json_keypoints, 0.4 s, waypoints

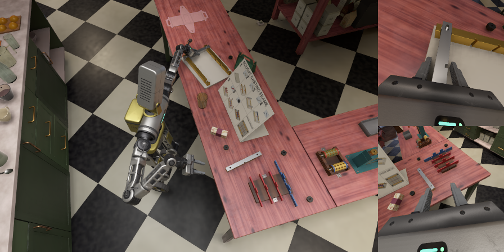R 435 -267 1215, 83 18 -53, 21 -98 0, 46. L 122 871 973, 55 56 -62, 71 -70 0, 46. Base. Camera 522 -729 2547, -15 47 -87, 97 25 -3
{"right": {"points": [334.9, -287.7, 1278.7, 427.6, -234.3, 1215.1, 441.5, -299.1, 1215.4]}, "left": {"points": [56.0, 804.3, 1047.3, 146.0, 848.1, 973.4, 98.9, 894.7, 973.3]}, "base": [0.0, 0.0, 0.000]}

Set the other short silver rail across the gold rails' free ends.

{"right": {"points": [335.0, -287.8, 1278.8, 427.7, -234.3, 1215.2, 441.5, -299.1, 1215.5]}, "left": {"points": [61.6, 792.3, 1110.9, 152.6, 834.2, 1037.0, 106.5, 881.8, 1037.0]}, "base": [0.0, -0.1, 0.000]}
